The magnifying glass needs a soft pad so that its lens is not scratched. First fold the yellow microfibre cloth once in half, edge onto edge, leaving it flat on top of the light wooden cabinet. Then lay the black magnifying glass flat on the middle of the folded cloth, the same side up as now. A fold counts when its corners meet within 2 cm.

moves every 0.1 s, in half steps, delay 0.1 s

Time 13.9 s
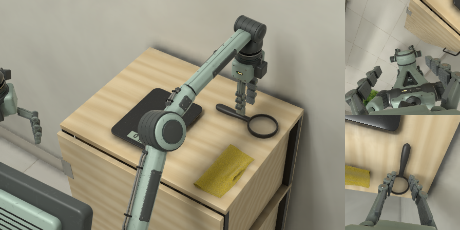C543 R541762535502600502558497581038e487720470 L399736477500600500599500517116e338697422

R500546504496498502500
R498538502
R498526500
R500512498
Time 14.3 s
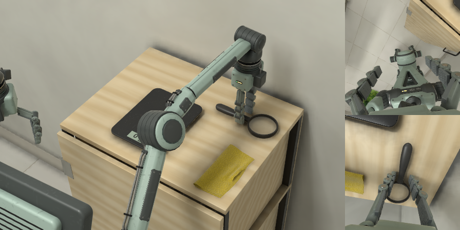C543 R540771536500600500558500582038e487722472 L399736478500600500599500517116e338697422

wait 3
R500502502500500500462
hold
R500504500
hold
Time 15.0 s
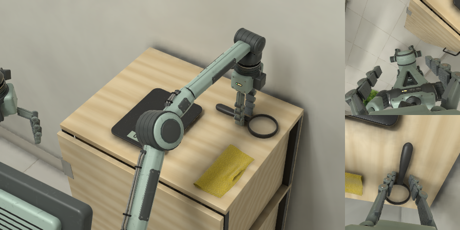C543 R540772536500600500557500582038e486722472 L399736478500600500599500517116e338697422

hold
hold
hold
hold
